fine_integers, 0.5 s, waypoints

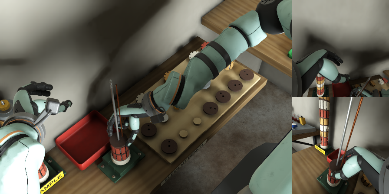R 454 60 113, -11 55 -83, 97 23 2, 24, tips 13 14 105, 12 65 105, 6 38 52. L 469 181 380, 8 -81 -57, -100 -9 -1, 40, tips 13 -13 104, 18 -65 105, 4 -66 105. Base. Camera 32 378 949, 44 -43 -79, -71 -70 -2
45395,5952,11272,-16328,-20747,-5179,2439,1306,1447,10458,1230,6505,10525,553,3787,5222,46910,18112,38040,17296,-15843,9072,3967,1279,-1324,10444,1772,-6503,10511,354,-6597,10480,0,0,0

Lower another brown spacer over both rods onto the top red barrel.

45811,4369,11220,-16333,-20750,-5192,2850,1304,1122,10476,1234,6827,10540,554,3741,5259,46929,18063,38047,17347,-15881,8966,4017,1232,-1261,10391,1769,-6525,10513,354,-6618,10484,-5,10,0
